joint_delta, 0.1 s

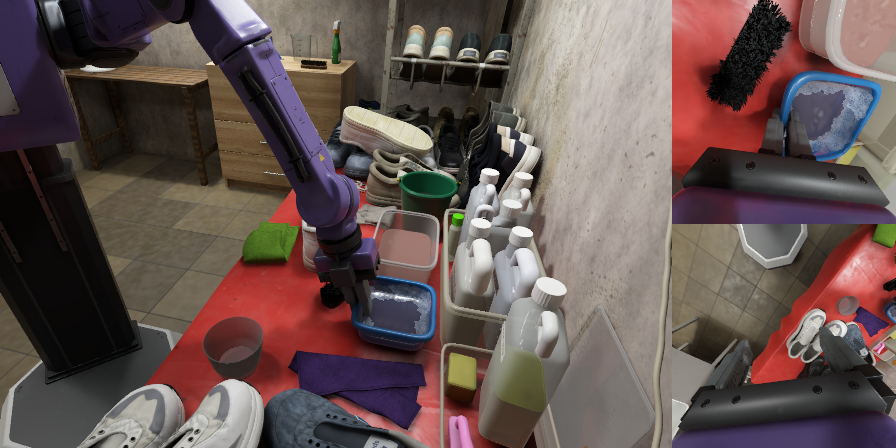R joints 145 11 64 88 112 103 -151, 424 10 446, 0 0 -100, 0 100 0, 94. L joints 114 18 -18 84 17 -16 -76, 531 505 40, 21 21 -95, 68 68 30, 10. Torso joints 713. Camera 908 212 510, -71 45 -54, 52 85 2

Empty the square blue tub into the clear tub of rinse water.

R501502500502500499501500 L569468476552511475510490
